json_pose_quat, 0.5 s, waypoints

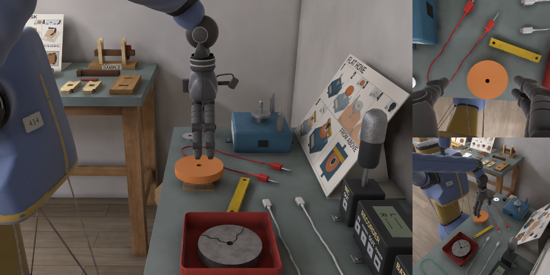R 619 -49 116, 2 1 -100, 15 -99 0, 136, tips 0 -80 177, 15 78 178, -15 78 178. Base. Camera 773 -1031 538, -14 91 -39, 99 15 0
{"arm": {"position": [0.619, -0.049, 0.116], "rotation": [0.003, -0.997, -0.073, -0.011], "gripper": 0.136, "thumb": [0.000, -0.080, 0.177], "index": [0.015, 0.078, 0.178], "middle": [-0.015, 0.078, 0.178]}, "base": [0.000, 0.000, 0.000]}

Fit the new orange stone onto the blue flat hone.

{"arm": {"position": [0.607, -0.071, 0.091], "rotation": [-0.001, -0.997, -0.073, 0.001], "gripper": 0.137, "index": [0.015, 0.079, 0.179], "middle": [-0.015, 0.078, 0.179]}}
